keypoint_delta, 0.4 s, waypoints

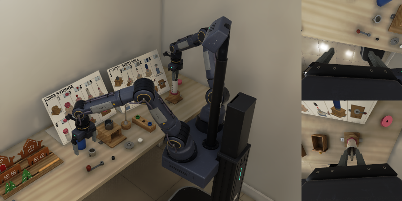R 166 1346 2088, 0 100 0, 58 0 81, 25. L -314 1280 1365, 0 100 0, 60 0 80, 110. Base. Camera 2322, 0 59 81, 100 -1 0

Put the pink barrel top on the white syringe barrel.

R494469510500500499500501499 L499500500501500499501500499 B500500500
